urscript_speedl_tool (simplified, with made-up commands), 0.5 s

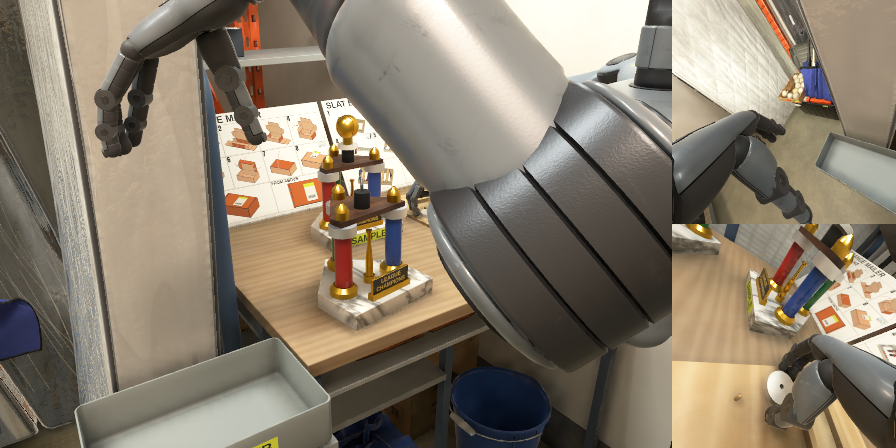R 231 483 1260, -2 100 1, -99 -2 10, 54, tips 16 11 124, 27 81 124, 6 82 124, -13 40 66. L -138 101 478, 1 100 1, 100 -1 1, 96, tips 17 13 122, 29 -106 123, 6 -107 125, -18 -107 121. Base. Camera 509, -1 38 93, 100 3 0

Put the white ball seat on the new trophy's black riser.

right: speedl(in_tool([0.000, 0.000, 0.000, 0.00, 0.00, 0.00]), a=5)
right: rq_move(149)
right: set_thumb([0.000, 0.007, 0.000])
right: set_index([0.000, -0.009, 0.000])
right: set_middle([0.000, -0.015, 0.000])
right: set_ring([0.000, 0.000, 0.000])
left: speedl(in_tool([0.000, 0.000, 0.000, 0.00, 0.00, 0.00]), a=5)
left: rq_move(0)
left: set_thumb([0.000, 0.000, 0.000])
left: set_index([0.000, 0.000, 0.000])
left: set_middle([0.000, 0.000, 0.000])
left: set_ring([0.000, 0.000, 0.000])
set_base([0.000, 0.000, 0.000])
